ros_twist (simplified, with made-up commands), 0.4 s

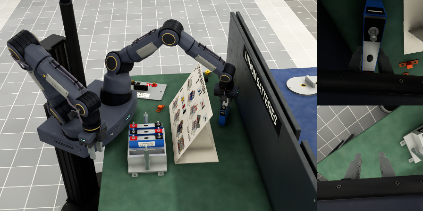R 305 -340 1095, 0 0 -100, -4 100 0, 33. L 562 365 934, -4 26 -97, -99 -15 0, 27. Base. Camera 1019 -1124 2071, -39 70 -60, 88 47 -3

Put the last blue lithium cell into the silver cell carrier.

right_twist: {linear: {x: 0.000, y: 0.002, z: 0.000}, angular: {x: 0.00, y: 0.01, z: 0.00}}
right_gripper: {position: 0.033}
left_twist: {linear: {x: 0.000, y: 0.003, z: 0.127}, angular: {x: 0.00, y: 0.01, z: 0.00}}
left_gripper: {position: 0.001}
cmd_vel: {linear: {x: 0.000, y: 0.000}, angular: {z: 0.000}}
